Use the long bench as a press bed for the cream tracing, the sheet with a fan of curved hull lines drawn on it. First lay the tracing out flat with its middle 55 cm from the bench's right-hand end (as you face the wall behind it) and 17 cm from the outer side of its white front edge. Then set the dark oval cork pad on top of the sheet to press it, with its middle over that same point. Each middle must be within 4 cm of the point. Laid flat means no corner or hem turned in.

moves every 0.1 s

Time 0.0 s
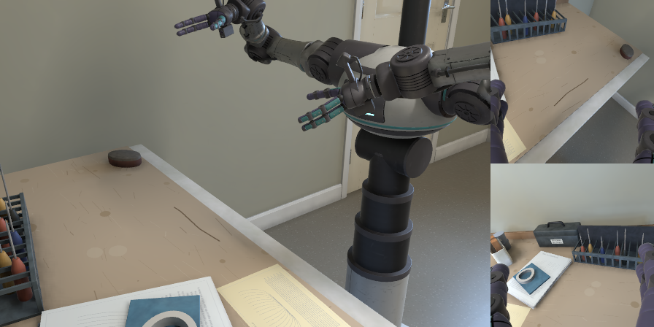C524 R474532488440519422423512563083t500450596i508549597m492549597e511553567 L525558433412540527521483596083t500550596i508451597m492451597e609528393

hold
R500502500 L500502500
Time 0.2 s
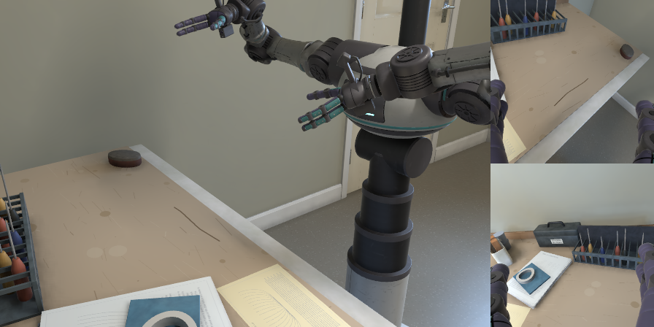C524 R474532488440519422423512563083t500450596i508549597m492549597e511553567 L525558433412540527521483596083t500550596i508451597m492451597e609528393

R500509500e500509500 L500509500e500509500
R500518500e500518500 L500518500e500518500
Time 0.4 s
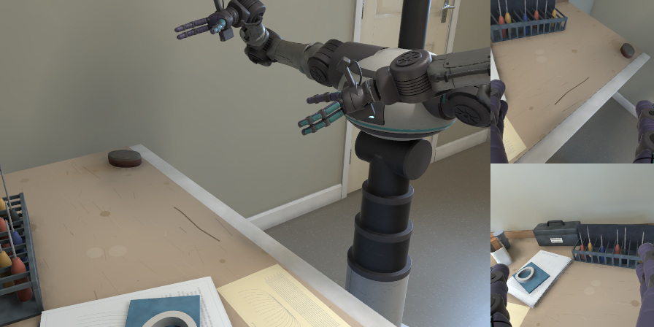C524 R474535488440519422423512563083t500450596i508549597m492549597e511555567 L525561433412540527521483596083t500550596i508451597m492451597e609529393

R500524500e500524500 L500524500e499524499
R500525500e501524501 L500525500e498525498
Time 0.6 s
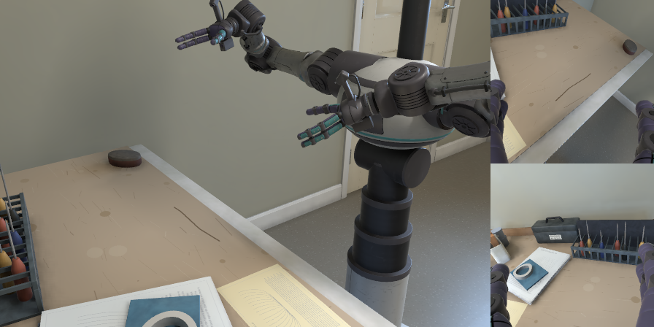C524 R474540488440519422423512563083t500450596i508549597m492549597e511560567 L525566433412540527521483596083t500550596i508451597m492451597e609534393

R501522500e501522501 L500523500e499523499
R501522500e500521500 L500522500e500522500
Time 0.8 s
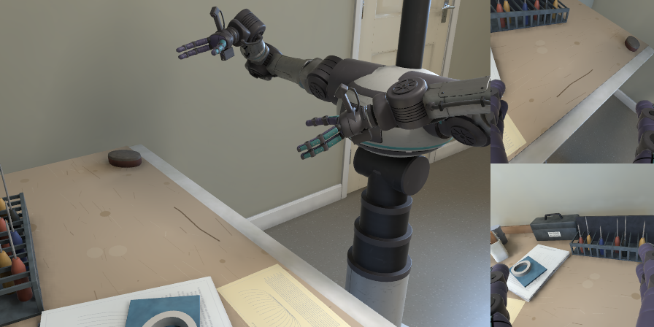C524 R474545488440519423423512563083t500450596i508549597m492549597e511565568 L525571433412540527521483596083t500550596i508451597m492451597e608539392

R500519500e499520499 L500518500e501519502
R500512500e498515499 L500512500e502513503
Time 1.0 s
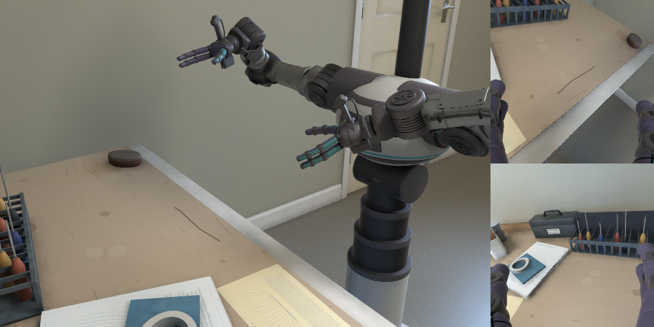C524 R474549488440519423423512563083t500450596i508549597m492549597e511569567 L525574433412540527521483596083t500550596i508451597m492451597e608544392

hold
hold
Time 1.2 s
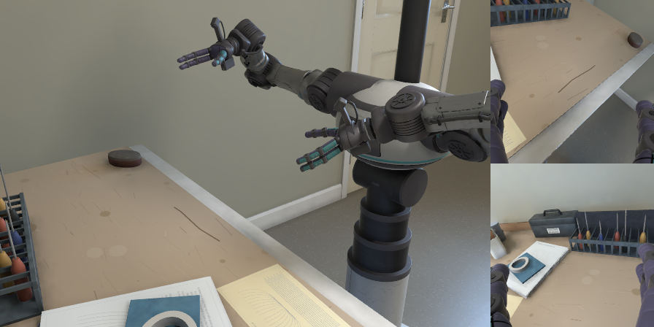C524 R474550488440519423423512563083t500450596i508549597m492549597e511571567 L525575433412540527521483596083t500550596i508451597m492451597e609545393

hold
hold
hold
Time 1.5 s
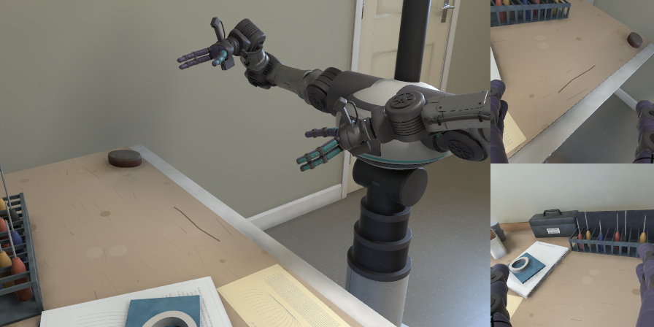C524 R474549488440519423423512563083t500450596i508549597m492549597e511571567 L525575433412540527521483596083t500550596i508451597m492451597e609545393

R492505505501504497500 L499508493498500497500
R484509511503507494500 L498517484496499494500
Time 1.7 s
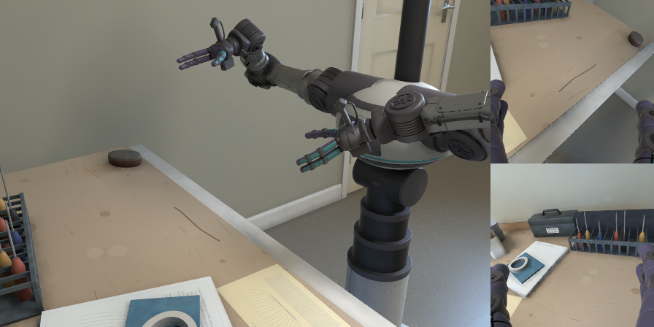C524 R473550489438520424425513564083t500450596i508549597m492549597e511571567 L525576431413542526521483596083t500550596i508451597m492451597e609545393

R477513515505510491500 L496525475494498492500
R474516518505512490500 L494531469494498492500
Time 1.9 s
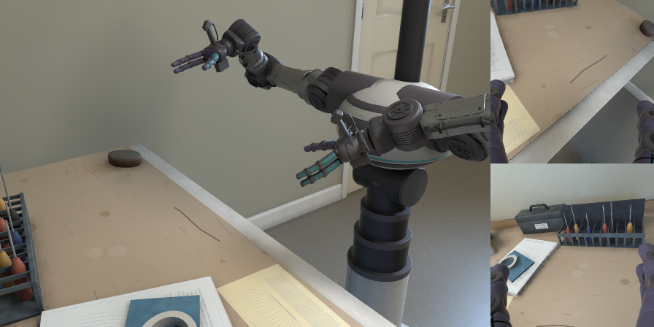C524 R468553492435527429430515570083t500450596i508549597m492549597e511571567 L524582426415548523519486597083t500550596i508451597m492451597e608544394

R471518519505514490500 L494535465493497493500
R470518520505514490500 L494536463494496495500
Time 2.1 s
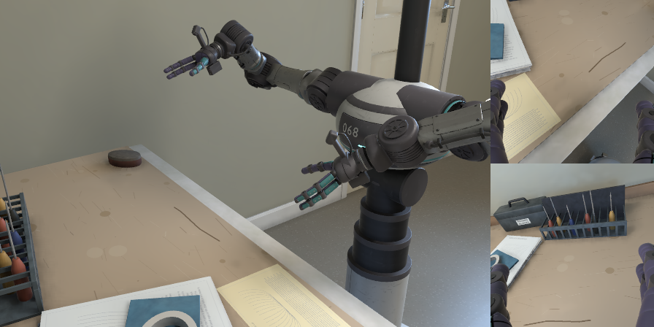C524 R462557496430534437439518577083t500450596i508549597m492549597e511571567 L523589419418553519516490598083t500550596i508451597m492451597e606544393

R470518521505515491500 L494535461494496498500
R470520522504515492500 L493534460495495500500
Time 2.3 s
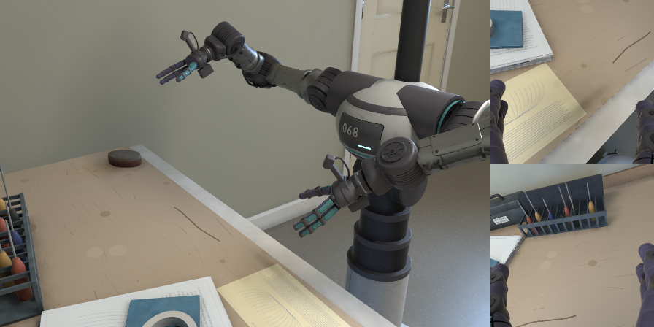C524 R456561501427541446449519584083t500450596i508549597m492549597e510570567 L521597411418556515514494599083t500550596i508451597m492451597e605549391

R469521523503516493500 L493532459495494500500
R468522524503517493500 L493531459495494499500
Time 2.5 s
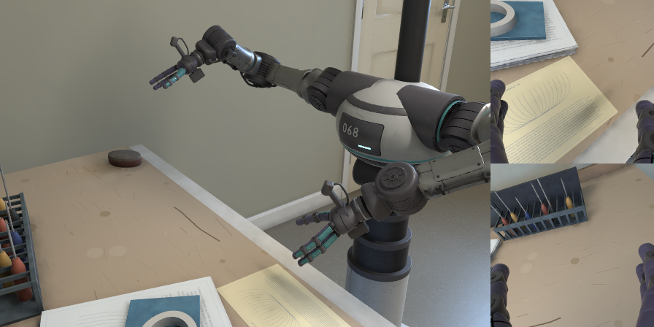C524 R449566506424547456460519589083t500450596i508549597m492549597e510570566 L520604402418556509509497600083t500550596i508451597m492451597e604554389

R468522525502517494500 L494534464495494496500
R468523526502517496500 L495536472495494495500
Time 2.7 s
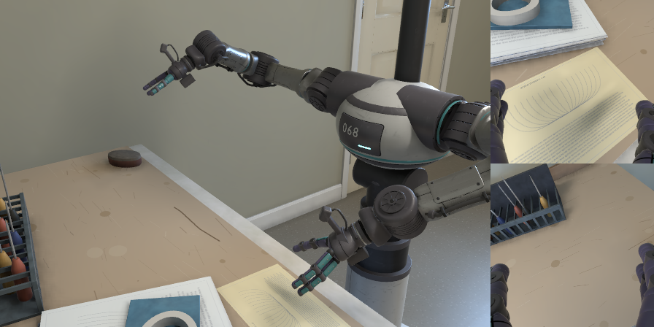C524 R444569510422550464469519593083t500450596i508549597m492549597e509569565 L519609395418557505506500600083t500550596i508451597m492451597e601558387

R468525527502517496500 L497533483496494496500
R469525528502517496500 L499527491497496497500
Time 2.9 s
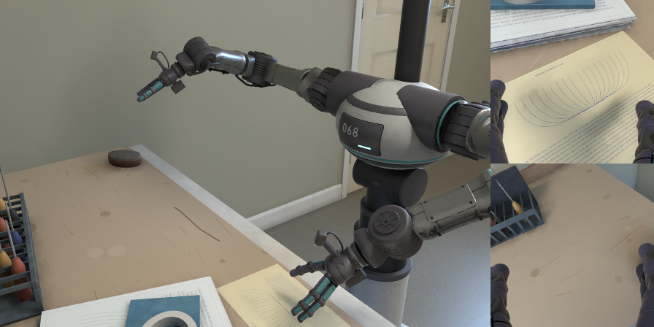C524 R437575516419553474481518597083t500450596i508549597m492549597e508569564 L518617390420560500502503600083t500550596i508451597m492451597e599563386

R472526530504517497500 L500516497498498498500
R476528532505517497500
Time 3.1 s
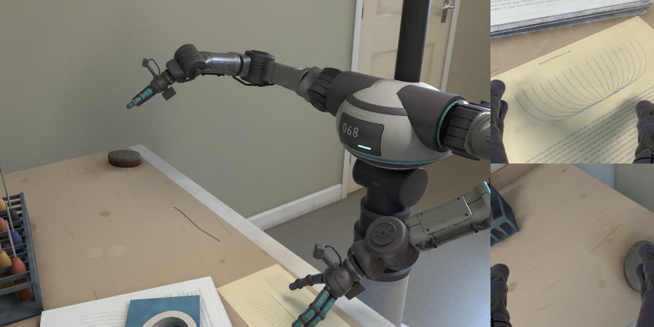C524 R429582523418556489497516599083t500450596i508549597m492549597e506568563 L518622388422562496499505600083t500550596i508451597m492451597e598566386

R479530533506516497500
R482531532507516497500 L500499500
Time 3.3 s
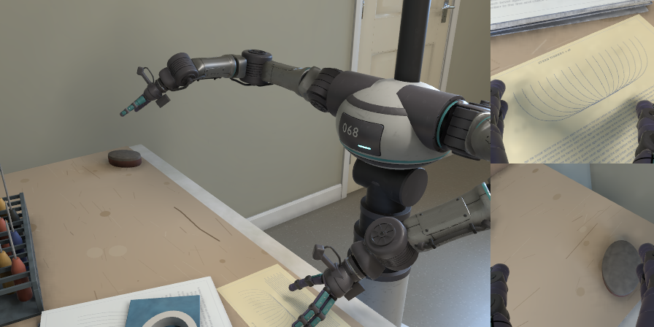C524 R424588531419559501510512599083t500450596i508549597m492549597e505567561 L518623389422562496499505600083t500550596i508451597m492451597e598566386

R486535526507515497500
R489537519507514497500
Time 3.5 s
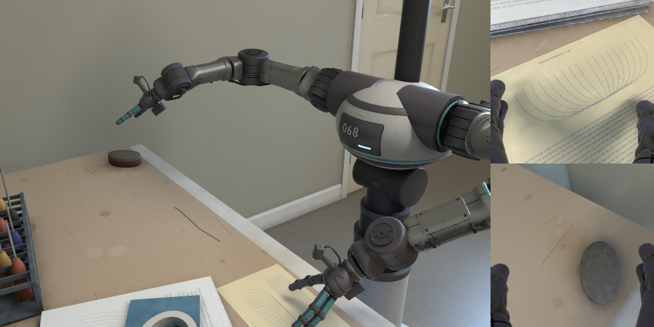C524 R421596537421560513521506598083t500450596i508549597m492549597e503567559 L518622389422562496499505600083t500550596i508451597m492451597e598566386

R493533512505512498500
R497526506503510498500
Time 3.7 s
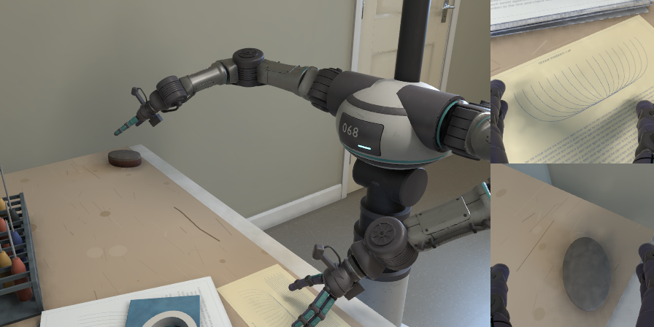C524 R419603540424561523530502595083t500450596i508549597m492549597e500566555 L518622389422562496499505600083t500550596i508451597m492451597e598566386

R499515503
hold
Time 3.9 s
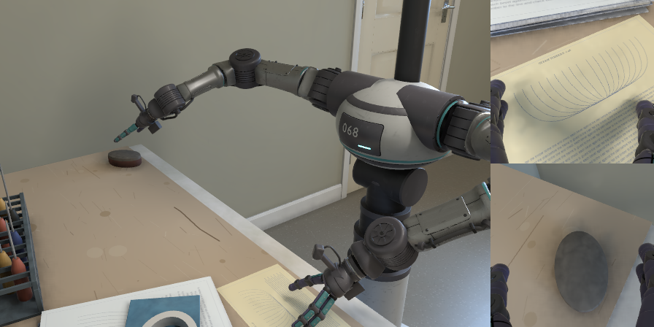C524 R419607541426561527534500594083t500450596i508549597m492549597e499566553 L518622389422562496499505600083t500550596i508451597m492451597e598566386

hold
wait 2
L500500500
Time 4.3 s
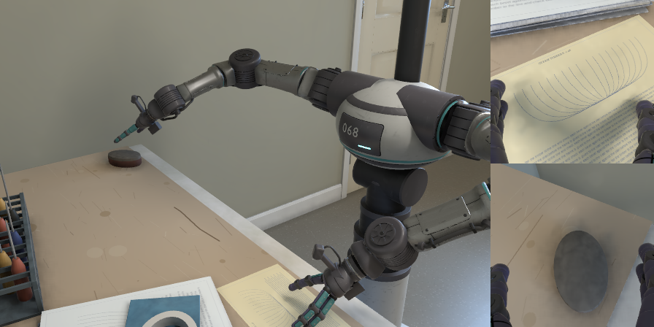C524 R419607541426561527534500594083t500450596i508549597m492549597e499567553 L518622389422562496499505600083t500550596i508451597m492451597e598566386

L499502500
L498504500
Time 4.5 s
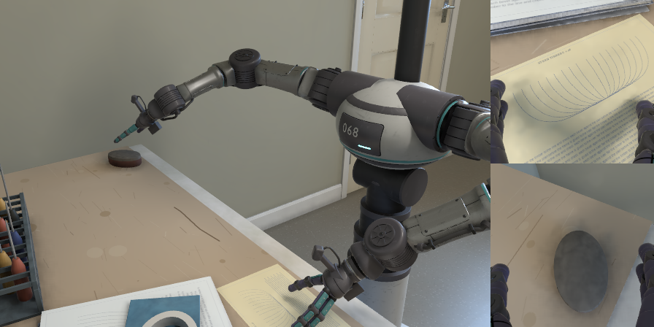C524 R419607541426561527534500594083t500450596i508549597m492549597e499567553 L518623388422562496499505600083t500550596i508451597m492451597e598566386

L498505499
L498505499
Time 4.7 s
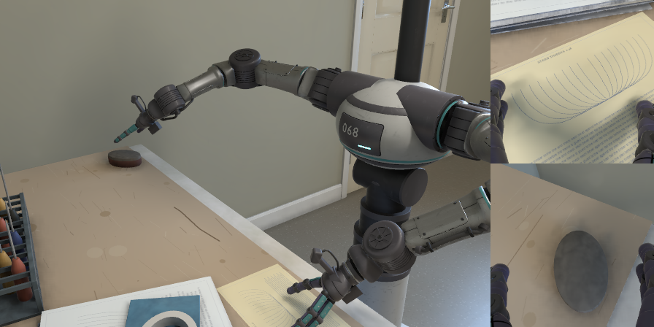C524 R419607541426561527534500594083t500450596i508549597m492549597e499567553 L517624388422562496499505600083t500550596i508451597m492451597e597567386

L498505500
L499505500
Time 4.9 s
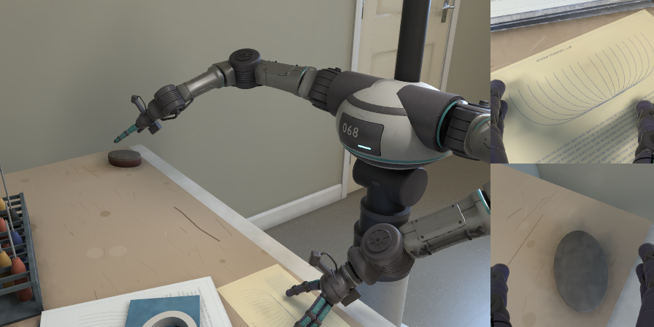C524 R419607541426561527534500594083t500450596i508549597m492549597e499567553 L517625388422562496499505600083t500550596i508451597m492451597e597568386

L500505500
L500506500
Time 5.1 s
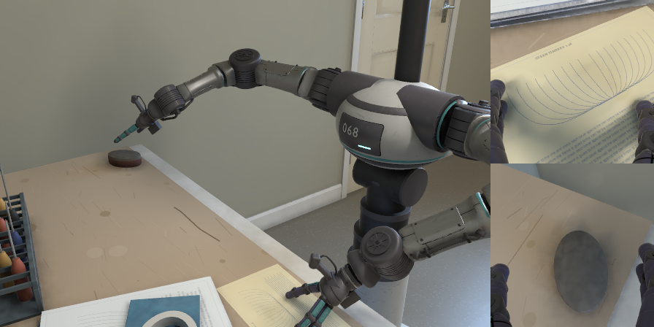C524 R419607541426561527534500594083t500450596i508549597m492549597e499567553 L517626388422562496499505600083t500550596i508451597m492451597e596569386

L500506500
L501506500
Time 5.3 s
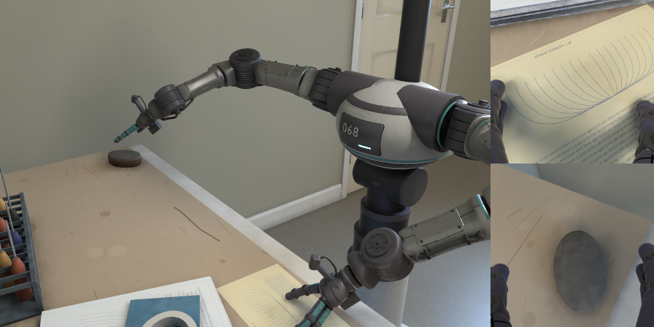C524 R419607541426561527534500594083t500450596i508549597m492549597e499566553 L517627388421562496499505600083t500550596i508451597m492450597e596570386

L500500500
hold
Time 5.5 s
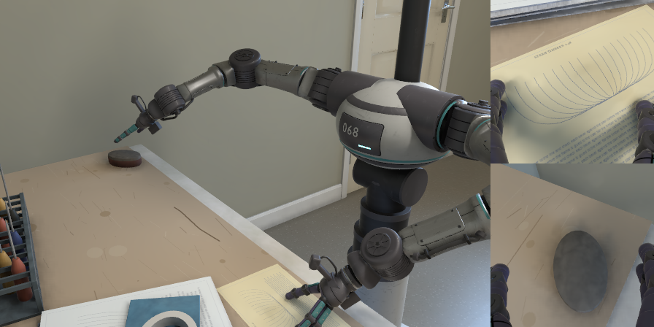C524 R419607541426561527534500594083t500450596i508549597m492549597e499567553 L517627388422562496499505600083t500550596i508451597m492450597e597570386

hold
hold
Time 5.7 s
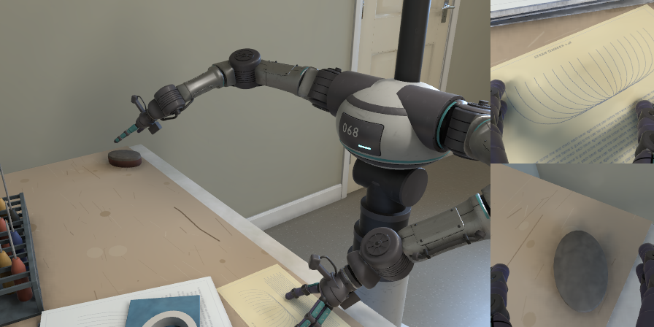C524 R419607541426561527534500594083t500450596i508549597m492549597e499567553 L516627388422562496499505600083t500550596i508451597m492450597e596570386

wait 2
L499500503
L497501509m500501501
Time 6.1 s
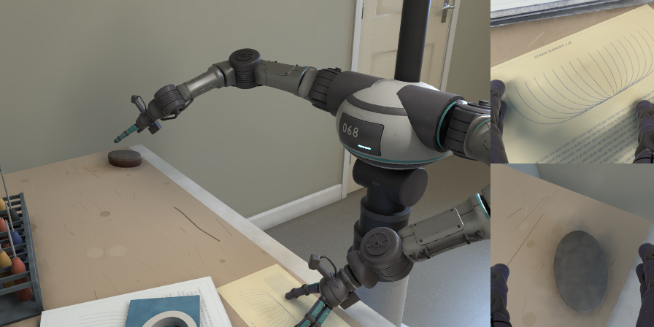C524 R419607541426561527534500594083t500450596i508549597m492549597e499567553 L516627389422562496499505600083t500550596i508451597m492450597e596570386

L495502516
L492502523
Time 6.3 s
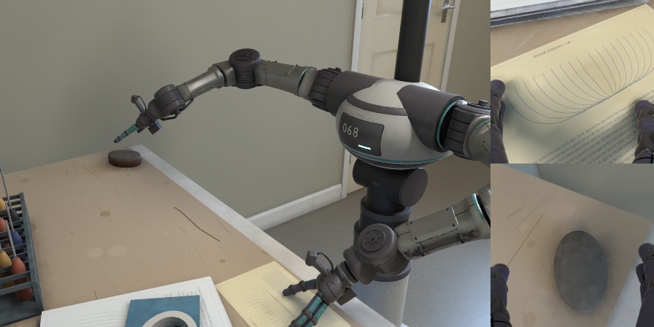C524 R419607541426561527534500594083t500450596i508549597m492549597e499567553 L515627392422562496499505600083t500549596i508451597m492449596e595571386

L488502529m500503501
L485502535
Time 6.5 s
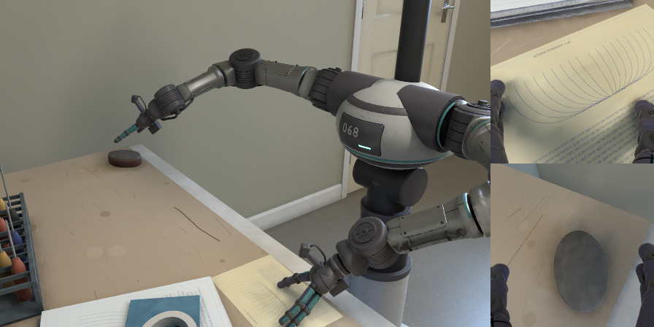C524 R419607541426561527534500594083t500450596i508549597m492549597e499567553 L513627397422562496499505600083t500549596i508451597m492449596e592572386

L483502538t500502499m500504501
L482502539
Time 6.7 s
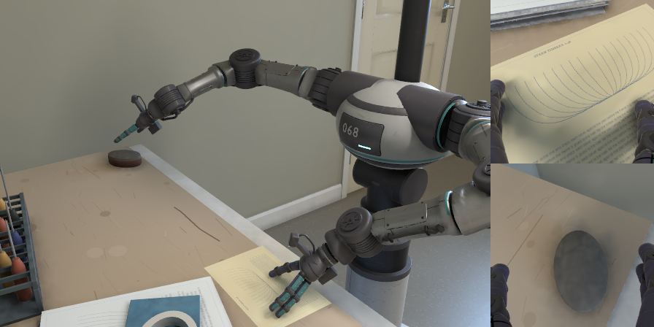C524 R419607541426561527534500594083t500450596i508549597m492549597e499567553 L510627403422562496499505600083t500549596i508451597m492449596e587573387

L481502539m500504501
L480502539m500504501
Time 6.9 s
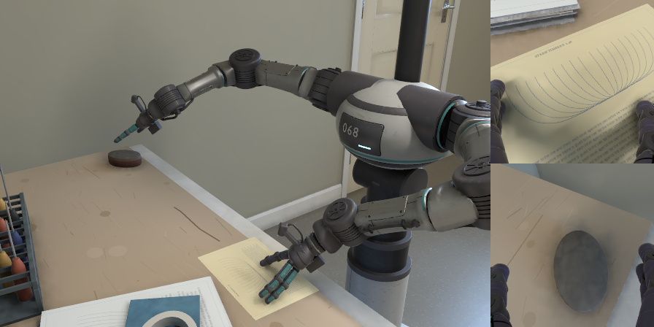C524 R419607541426561527534500594083t500450596i508549597m492549597e499567553 L506627413422562496499505600083t500550596i508451597m492450596e581574389

L480502539t500501500
L480502539m500504502
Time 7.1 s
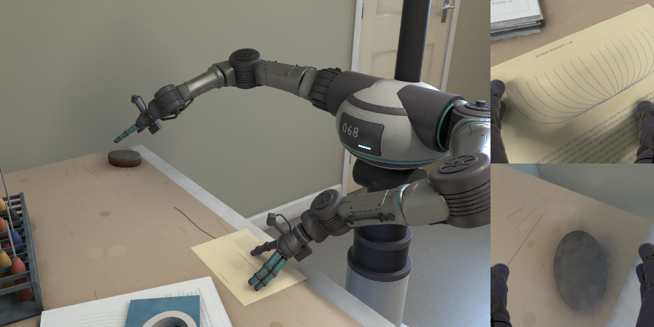C524 R419607541426561527534500594083t500450596i508549597m492549597e499567553 L502627419422562496499505600083t500551596i508451597m492450596e574575393

L478503537
L474503534m500504502
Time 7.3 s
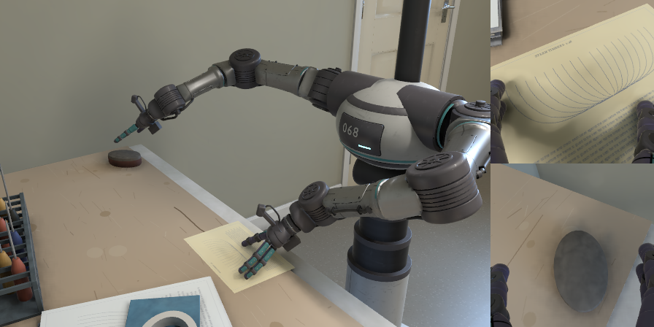C524 R419607541426561527534500594083t500450596i508549597m492549597e499567553 L497627429422562496499505600083t500551596i508451597m492449596e567576397

L469503529500500500500m500505502
L464503523
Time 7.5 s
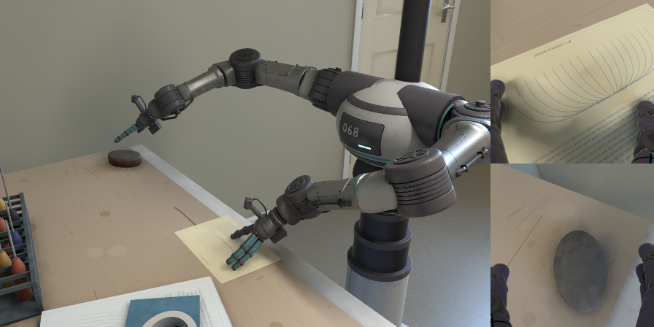C524 R419607541426561527534500594083t500450596i508549597m492549597e499567553 L492627434422562496499505600083t500551596i508451597m492449596e561577402

L461503516t500499500m500506502
L459503510
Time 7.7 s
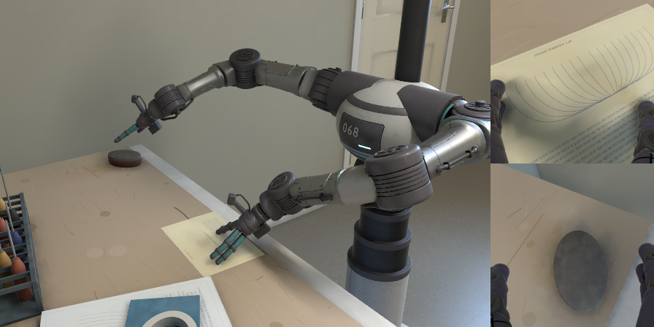C524 R419607541426561527534500594083t500450596i508549597m492549597e499567553 L483627439422562496499505600083t500552596i508451597m492450596e555577408

L461503506
L465503504t500498501m500506503
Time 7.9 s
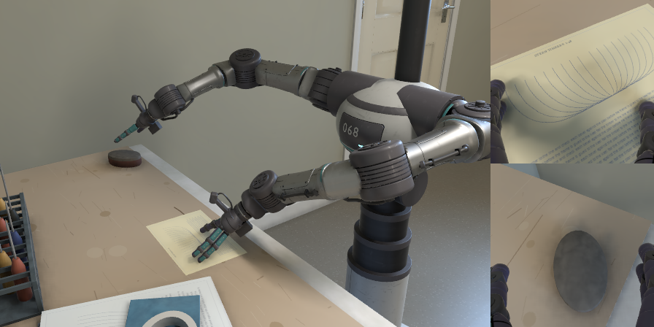C524 R419607541426561527534500594083t500450596i508549597m492549597e499567553 L474627440422562496499505600083t500552595i508451597m492450596e551577415

L471503503t500497501
L477503502
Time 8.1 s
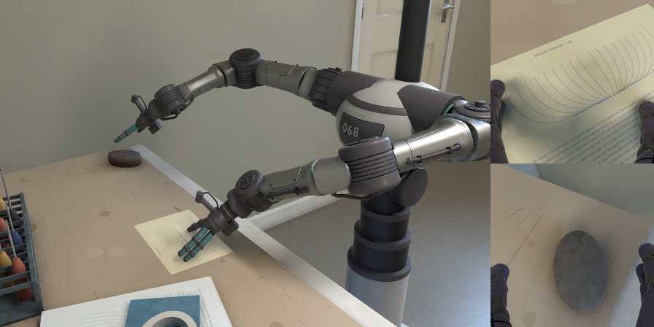C524 R419607541426561527534500594083t500450596i508549597m492549597e499567553 L468627441422562496499505600083t500552595i508451597m492450596e548578421

L485503501
Lt500497502
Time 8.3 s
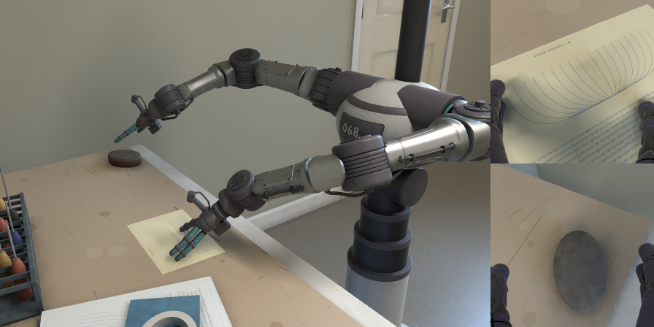C524 R419607541426561527534500594083t500450596i508549597m492549597e499567553 L465627441422562496499505600083t500551595i508451597m492450596e546579424

Lm500507503
L499503500t500496502
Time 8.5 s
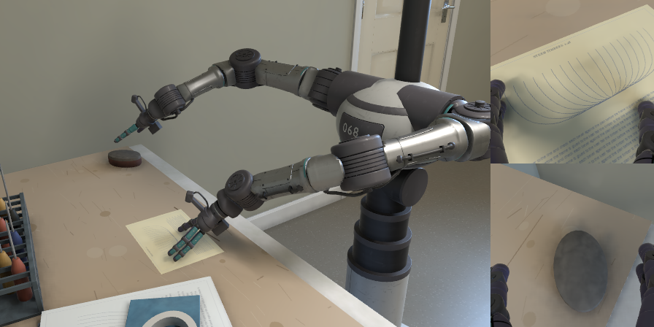C524 R419607541426561527534500594083t500450596i508549597m492549597e499567553 L465627441422562496499505600083t500551596i508451597m492450597e546579425

hold
R497505502500499500500 L499497500
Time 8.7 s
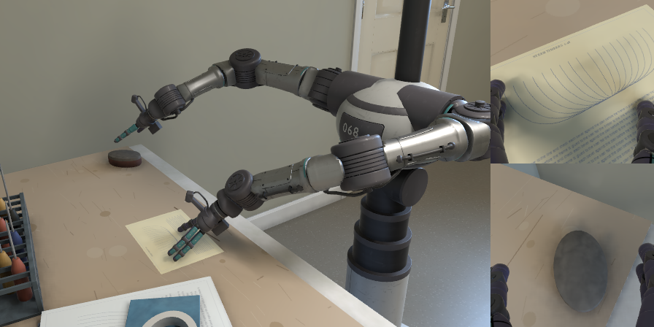C524 R419607541426561527534500594083t500450596i508549597m492549597e499567553 L465627441422562496499505600083t500551596i508451597m492449597e546579425

R491513505500498500500 L500488499m500508502
R488523508500497500500 L505476495m500506502
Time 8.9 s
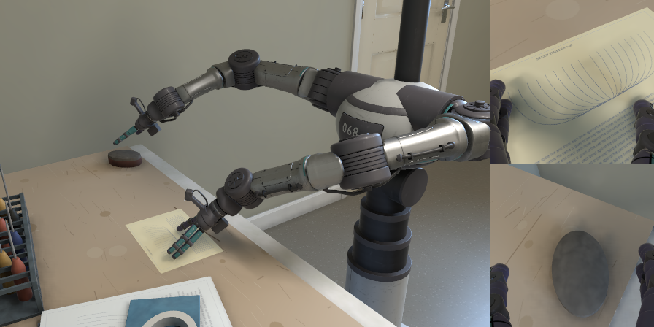C524 R417610542425561526533500594083t500450596i508549597m492549597e498567552 L465625441422562496499505600083t500548597i508451597m492455599e546577424

R489533508 L515467489t500501499m500498499
R491535505500498500500 L525467482t500502499m500494498
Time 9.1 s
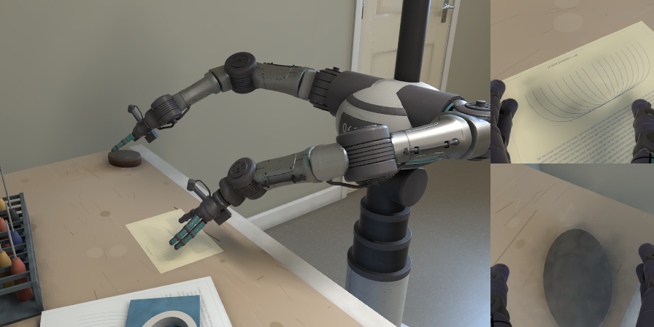C524 R415616544425561525531500595083t500450596i508549597m492549597e496569549 L467618439422562496499505600083t500548597i508451597m492456599e548572419

R495529502 L534473475
R498518501 L539478472e532481460
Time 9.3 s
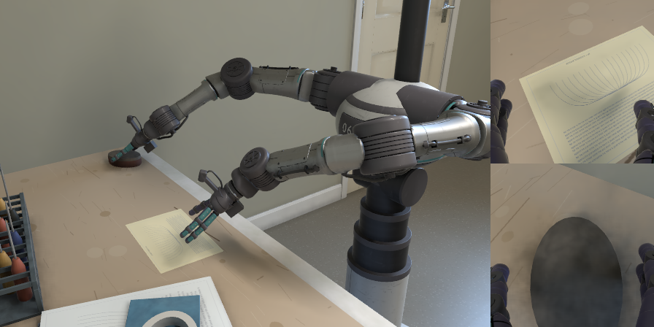C524 R413622544425561524530500595083t500450596i508549597m492549597e494572546 L472614435422562496499505600083t500549596i508451597m492453598e554566411

L541481471
R500501500 L541482471
